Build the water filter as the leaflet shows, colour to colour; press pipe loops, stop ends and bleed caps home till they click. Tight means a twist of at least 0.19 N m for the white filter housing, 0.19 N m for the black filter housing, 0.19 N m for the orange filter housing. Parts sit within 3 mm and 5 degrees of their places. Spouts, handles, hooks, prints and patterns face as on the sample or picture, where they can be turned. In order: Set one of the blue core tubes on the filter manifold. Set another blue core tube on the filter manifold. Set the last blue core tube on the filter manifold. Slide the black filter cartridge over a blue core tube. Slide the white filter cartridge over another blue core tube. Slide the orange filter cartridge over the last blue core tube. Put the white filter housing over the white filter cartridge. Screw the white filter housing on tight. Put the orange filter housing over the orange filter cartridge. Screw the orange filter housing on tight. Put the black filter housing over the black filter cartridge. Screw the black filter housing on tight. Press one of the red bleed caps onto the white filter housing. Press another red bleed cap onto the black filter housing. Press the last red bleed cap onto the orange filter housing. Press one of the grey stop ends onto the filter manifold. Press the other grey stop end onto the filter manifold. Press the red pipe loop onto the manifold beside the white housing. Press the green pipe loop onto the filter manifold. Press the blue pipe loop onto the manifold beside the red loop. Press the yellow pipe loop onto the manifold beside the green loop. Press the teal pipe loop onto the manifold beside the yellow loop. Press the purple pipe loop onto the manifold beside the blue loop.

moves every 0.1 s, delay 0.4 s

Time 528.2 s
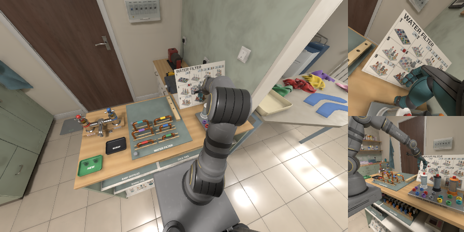C551 R540635391501600501501499600035t513516604i518563605m503563605e535553295 E481551

R439506486500483500500
R439507486499483500500
R438507486500482500500
R439508486500482501500
R439508486500482501500
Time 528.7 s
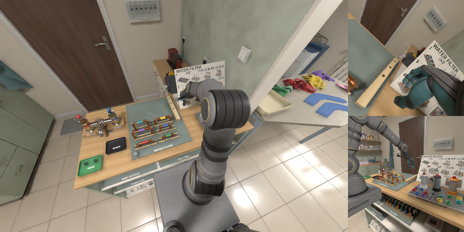C551 R512638384500600500473500596035t513516604i518563605m503563605e531552292 E481551

R439508486499483501500
R439509486500483500500
R439509486500483500500
R439510486500482500500
R440511486500482501500
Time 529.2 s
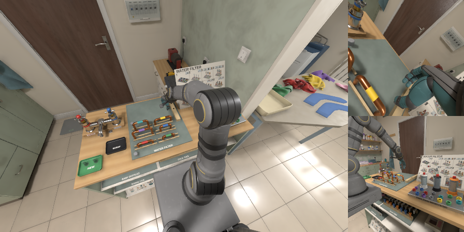C551 R483642377500600500447500585035t513516604i518563605m503563606e527554295 E481551

R440512486500482501500
R440514486500483501500
R441515486500483500500
R446518487500484500500
R453519489500485501500
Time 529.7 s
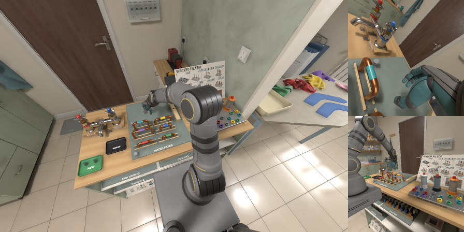C551 R458646371500600500428500569035t513516604i518563605m503563606e521557301 E481551

R466520492500488501500
R478518495500491501500
R490512498
hold
hold
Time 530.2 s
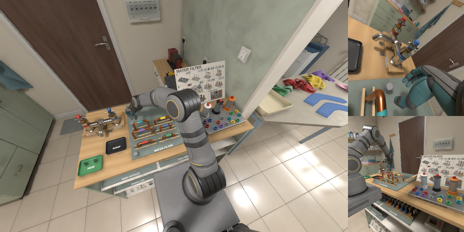C551 R433654364500600500412501548035t513516604i518563605m503563606e510567310 E481551

R501499500
hold
hold
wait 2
R502499500
hold
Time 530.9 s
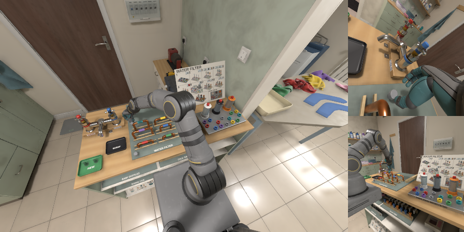C551 R429658364500600500410500543035t513516604i518563605m503563606e508572314 E481551

hold
R501500501
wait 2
R500504500
R500509500
R500512500
R501513501
R501512501
R501512501
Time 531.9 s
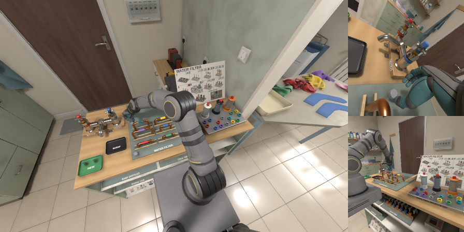C551 R429658364500600500410500543035t513516604i518563605m503563606e508572314 E481551

R501511500
R501510500
R501506500
R501503500
hold
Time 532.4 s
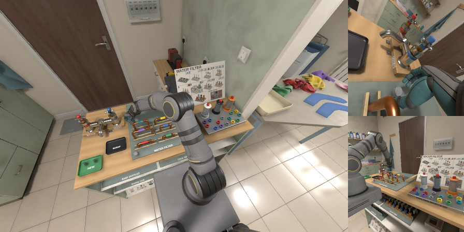C551 R429664364500600500410500543035t513516604i518563605m503563606e507574316 E481551

hold
Rt500502500i500498500m500497500
Rt500504500i500496500m500494500
Rt500504500
Rt500504500i500496500m500494499
Rt500504500i500496500m500494499
